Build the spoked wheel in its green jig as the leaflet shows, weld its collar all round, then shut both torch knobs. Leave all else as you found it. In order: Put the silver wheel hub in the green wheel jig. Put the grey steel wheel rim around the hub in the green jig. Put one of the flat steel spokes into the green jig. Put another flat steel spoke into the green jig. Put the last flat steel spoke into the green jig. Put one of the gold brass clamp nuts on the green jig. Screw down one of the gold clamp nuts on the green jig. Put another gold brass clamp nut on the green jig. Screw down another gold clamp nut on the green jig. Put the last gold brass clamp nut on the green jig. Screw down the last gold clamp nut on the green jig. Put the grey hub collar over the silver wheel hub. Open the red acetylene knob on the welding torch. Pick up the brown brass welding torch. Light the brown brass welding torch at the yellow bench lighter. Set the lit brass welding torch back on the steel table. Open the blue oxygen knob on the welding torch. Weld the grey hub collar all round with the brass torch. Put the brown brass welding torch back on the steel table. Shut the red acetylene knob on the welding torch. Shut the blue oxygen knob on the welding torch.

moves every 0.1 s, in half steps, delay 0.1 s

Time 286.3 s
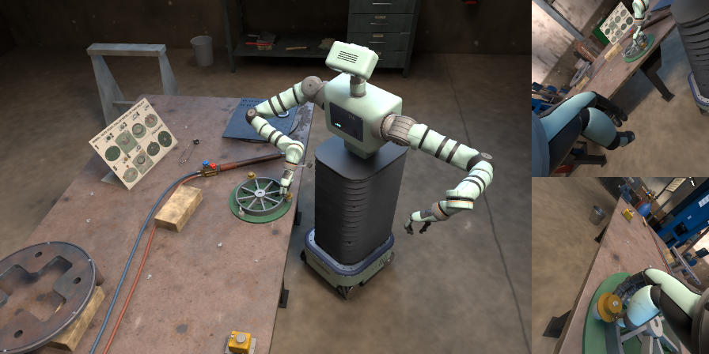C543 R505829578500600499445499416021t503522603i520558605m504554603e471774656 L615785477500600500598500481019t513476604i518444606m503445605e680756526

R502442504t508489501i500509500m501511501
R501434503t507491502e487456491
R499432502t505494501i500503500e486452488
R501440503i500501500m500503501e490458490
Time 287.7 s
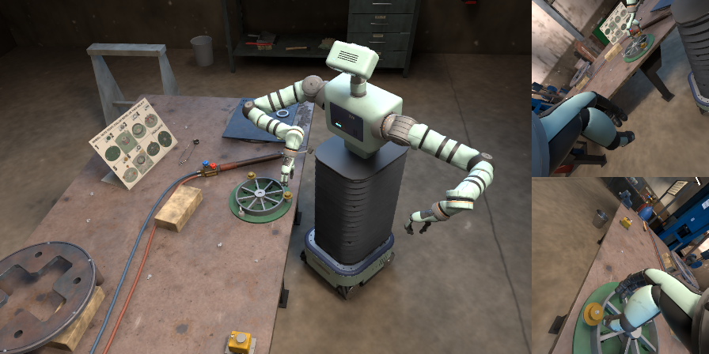C543 R508812579505600503449505414040t512513604i520566605m505565605e469769656 L615785477500600500598500481019t513476604i518444606m503445605e680755526

R524500514505482482500e527568531
R521500519502480479500e537578542
R513498523499478477500e546584550
R500498532495480475500e556586560
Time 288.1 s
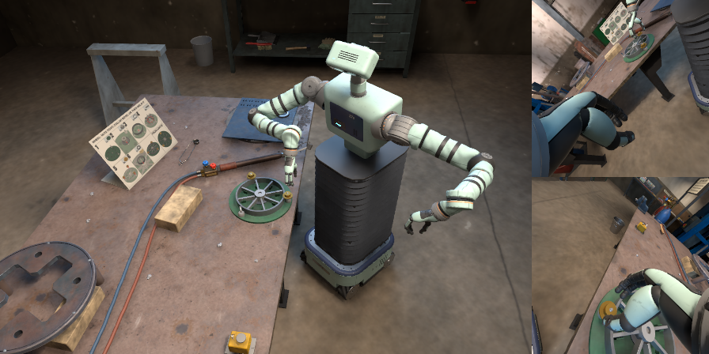C543 R513812582519598507464514408040t512513604i520566605m505565605e477785664 L615785477500600500598500481019t513476604i518444606m503445605e680755526

R489502541492480476500e571584570
R477504555487482477500e584580579
R467508570484488482500e596570587
R458518587481492485500e608558590
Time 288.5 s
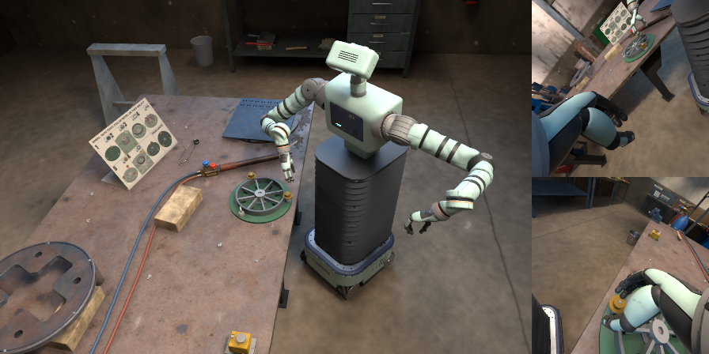C543 R510813592536593504480511403040t512513604i520566605m505565605e495803682 L615785477500600500598500481019t513476604i518444606m503445605e680755526

R451522607480496491500e619542595
R449528628482502498500e626524595
R454530645485506504500e628504592
R464526659489508512500e630486586
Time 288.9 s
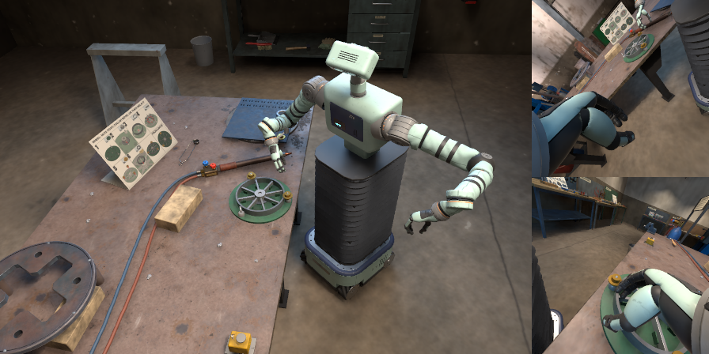C543 R499818616541591490482497402040t512513604i520566605m505565605e523808703 L615785477500600500598500481019t513476604i518444606m503445605e680755526

R476520670495510518500e627470579
R488510674501510523500e621456570
R501500670508508524500
R511488662512506525500
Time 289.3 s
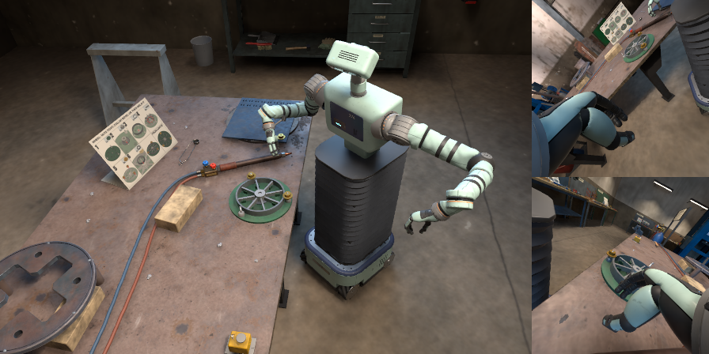C543 R495822654526595483475490404040t512513604i520566605m505565605e551799718 L615785477500600500598500481019t513476604i518444606m503445605e680755526

R516478647515506525500
R520470627516502523500e576438530
R520468606516500518500e562440526
R517470582514500515500e548452515
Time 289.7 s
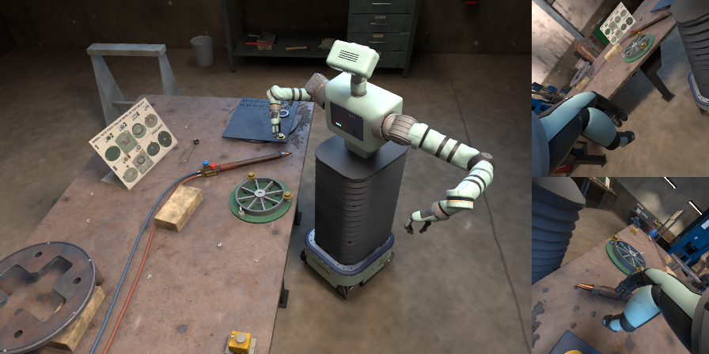C543 R498817685507599493473495404040t512513604i520566605m505565605e569786725 L615785478500600500598500481019t513476604i518444606m503445605e680755526

R514476558512500511500e533466508
R508484534508498506500e520478506
R503492514
hold
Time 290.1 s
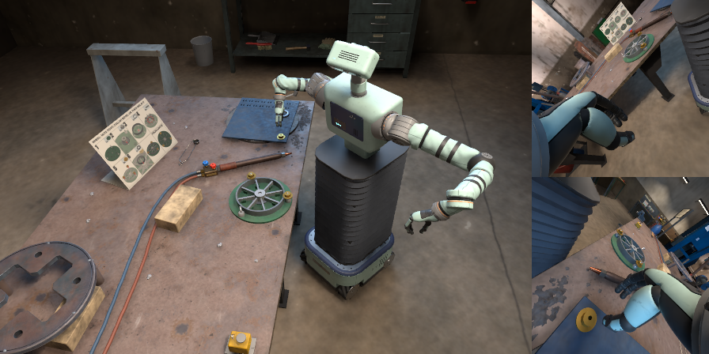C543 R501812696500600500474500403040t512513604i520566605m505565605e574781726 L615785478500600500598500481019t513476604i518444606m503445605e680755526

hold
hold
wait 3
R498500499
hold
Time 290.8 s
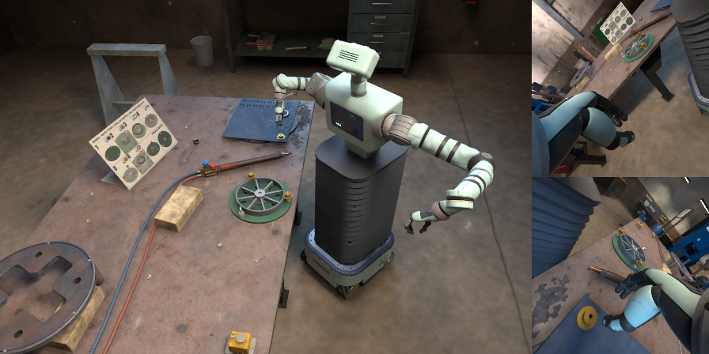C543 R501812696500600500474500403040t512513604i520566605m505565605e574781726 L615785478500600500598500481019t513476604i518444606m503445605e680755526

hold
R499514502
R499530502
R499532502
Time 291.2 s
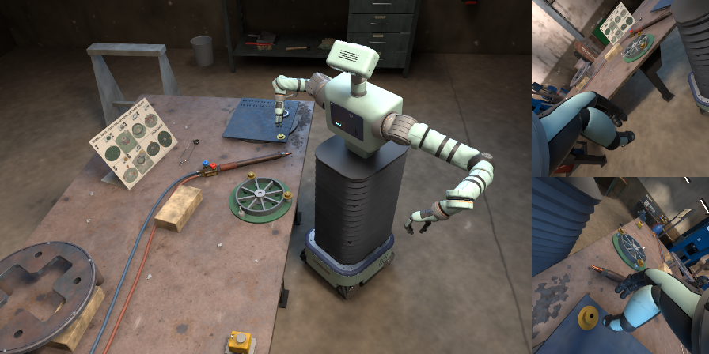C543 R501816696500600500474500403040t512513604i520566605m505565605e574783725 L615785478500600500598500481019t513476604i518444606m503445605e680755526

R500526500
R500522500
R499518502
hold
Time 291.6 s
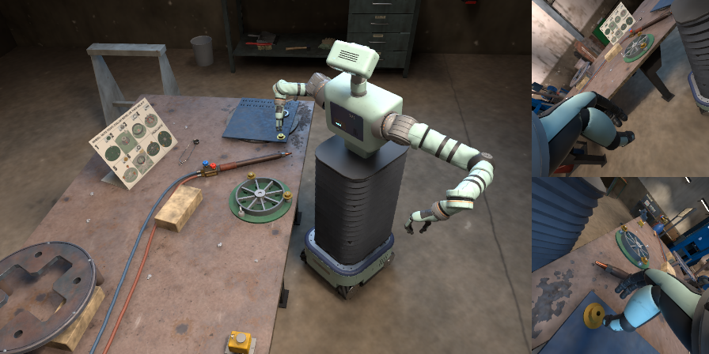C543 R501822696500600500474500403040t512513604i520566605m505565605e575787722 L615785478500600500598500481019t513476604i518444606m503445605e680755526

hold
R500498500
hold
R499502502
R496520502
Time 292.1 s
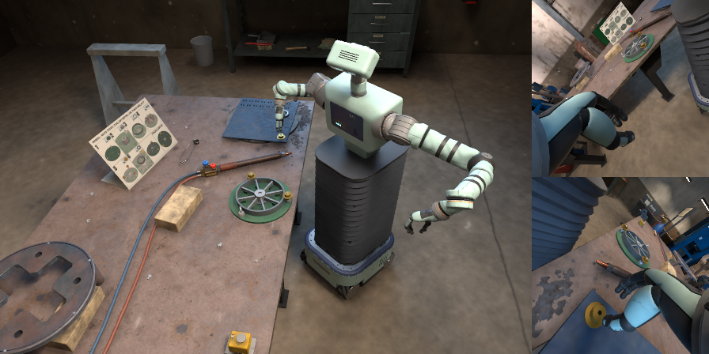C543 R501822696500600500474500403040t512513604i520566605m505565605e575787722 L615785478500600500598500481019t513476604i518444606m503445605e680755526

R496538502500502500500e500532476
R497542501
R499538502
R500532500
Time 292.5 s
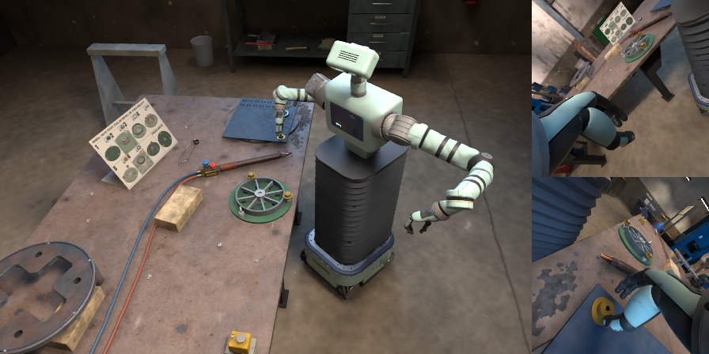C543 R500831696500600500473500404040t512513604i520566605m505565605e575793717 L615785478500600500598500481019t513476604i518444606m503445605e680755526

R500524500
R499512502
R500502500
hold
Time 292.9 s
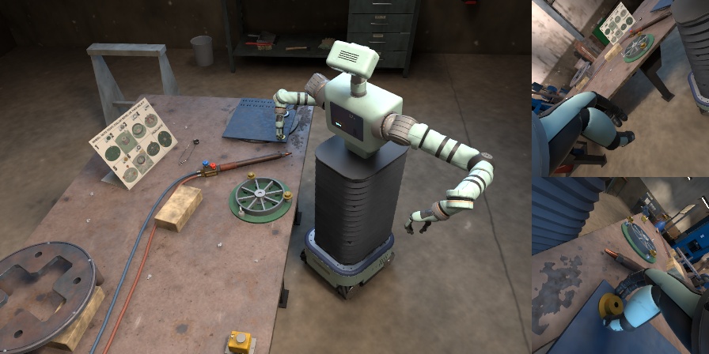C543 R500835696500600500473500404040t512513604i520566605m505565605e575795715 L615785478500600500598500481019t513476604i518444606m503445605e680755526

Rt500503500i500498500m500498500
R499498502t500508500i500492500m500492500
Rt500512500i500489500m500488500
Rt500511500i500489500m500489500
Rt501501499i500501500m500501499
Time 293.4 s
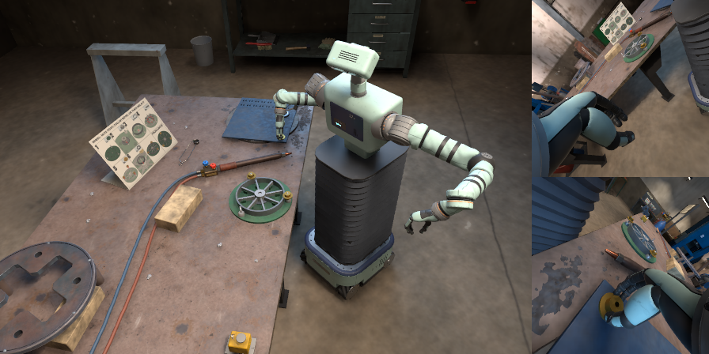C543 R500835696500600500473500404023t512521605i520556605m505557606e575795715 L615785478500600500598500481019t513476604i518444606m503445605e680755526

Rt501510497i499499499m500498498
Rt503523491i499493497m500492495
Rt503528488i498488496m500487494
Rt502525490i499488496m500486494
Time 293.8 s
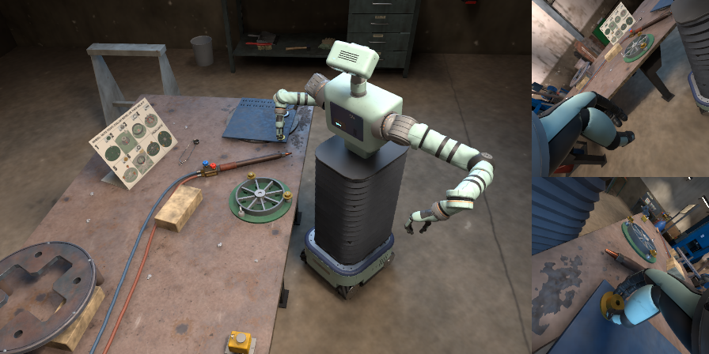C543 R500835696500600500473500404020t513525603i520557604m505558604e575795715 L615785478500600500598500481019t513476604i518444606m503445605e680755526

Rt502526489i498485495m499483493
R500496500
R499482502i498485496
R499468502t502527488m500484494
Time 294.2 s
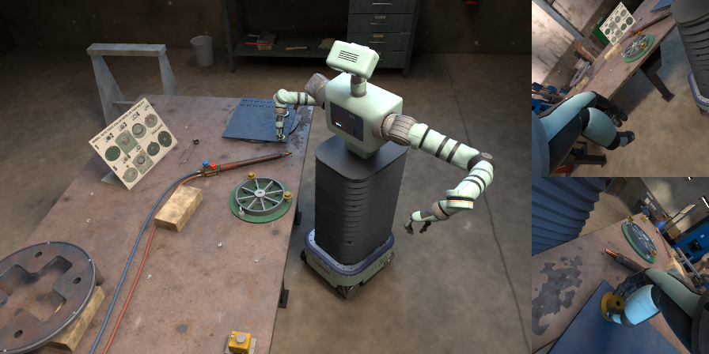C543 R500833696500600500473500404019t513524603i519556604m504557604e575794716 L615785478500600500598500481019t513476604i518444606m503445605e680755526

R499462502t501521492i499490497m501488495
R499460502t501520493m501488496e499482516
R500464500t501523491i499489497m500486495
R498472499500500500500t502527489i498487496m499485494
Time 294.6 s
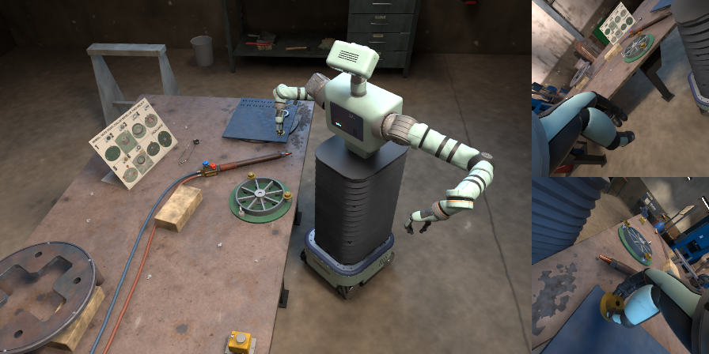C543 R500825696500600500473500404020t513524604i520556605m506557605e575790720 L615785478500600500598500481019t513476604i518444606m503445605e680755526

R500484500t502528488m499484493
hold
hold
hold
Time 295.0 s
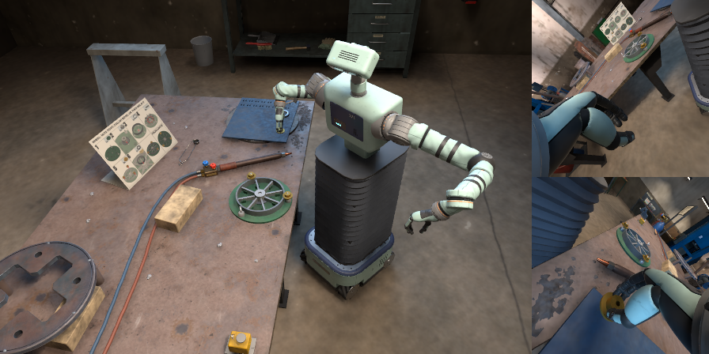C543 R500824696500600500473500404019t512524604i519555605m505557605e575788721 L615785478500600500598500481019t513476604i518444606m503445605e680755526

R488482485500498500500
R476468467500496500500
R464474446500494500500
R453486427500492500500e426522510
